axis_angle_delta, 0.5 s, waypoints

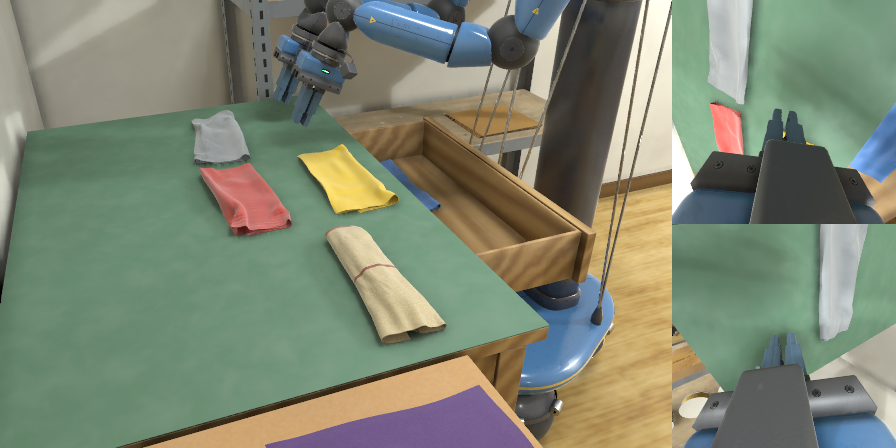R 551 -197 860, 44 -1 -90, 90 -3 44, 10. L 556 -50 860, 44 -1 -90, -90 2 -44, 9. Base. Camera 919 1103 1312, -31 -81 -50, -93 36 -2

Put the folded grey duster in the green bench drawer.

right position: 8.6 -1.7 -0.5; rotation: -0.06 -0.80 -0.60 2.0; gripper: 0.9
left position: 9.3 -1.6 -0.5; rotation: -0.08 -0.84 -0.54 2.1; gripper: 1.2
base: 0.0 0.0 0.0
